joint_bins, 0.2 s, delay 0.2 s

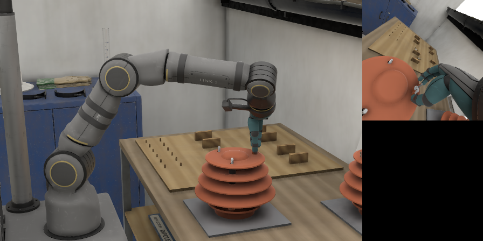R joints 22 24 -2 73 38 83 -93, 505 -80 174, -1 0 -100, 44 90 -1, 34, tips 13 16 104, 20 63 105, 6 63 106. Torso joints 472. Base. Camera -31 -1295 628, 26 92 -28, 96 -28 -1

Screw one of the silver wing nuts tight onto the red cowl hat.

111 106 126 154 88 81 221 109 128 128 128 128 128 128 128 128 128 128 128 128 128
